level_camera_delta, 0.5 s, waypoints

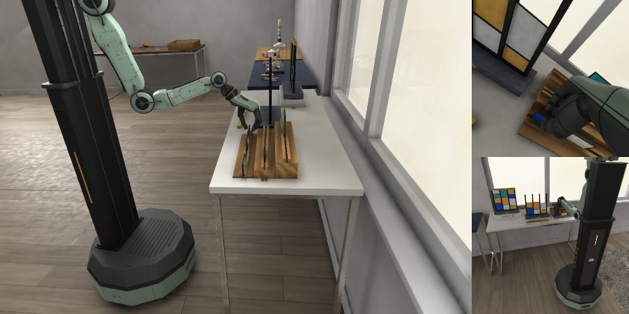R 40 518 1310, 3 100 -1, 99 -3 -16, 19, tips 20 37 149, 27 76 150, 5 75 150, -16 76 146. Base. Camera 1381, -2 46 89, 100 5 0

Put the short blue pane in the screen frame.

R500510500500500500482t499509500i500490500m500490500r500488500
